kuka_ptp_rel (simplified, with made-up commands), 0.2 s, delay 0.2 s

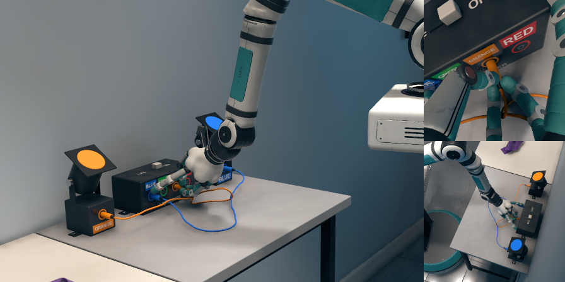R joints -2 55 111 -152 37 -19, 682 -45 906, 71 -26 -65, -67 3 -75, 6, tips 0 -3 141, 92 -28 144, 8 13 147, -9 11 147, -90 -29 145. Torso joints 817. Base. Camera -42 1383 1399, 40 -89 -23, -92 -40 -3

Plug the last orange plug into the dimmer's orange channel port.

PTP_REL {A1 -0.24, A2 -0.07, A3 0.57, A4 0.01, A5 0.50, A6 0.27}
GRIP(23.3)
SET_thumb({thumb_x 0.0, thumb_y -3.7, thumb_z 1.2})
SET_index({index_x 7.8, index_y -1.9, index_z -6.2})
SET_middle({middle_x 1.6, middle_y 2.2, middle_z 0.8})
SET_ring({ring_x -1.6, ring_y 2.2, ring_z 0.8})
SET_little({little_x -4.8, little_y -1.6, little_z -3.6})
SET_base({forward 0.4, left -0.2, turn_left -0.03})
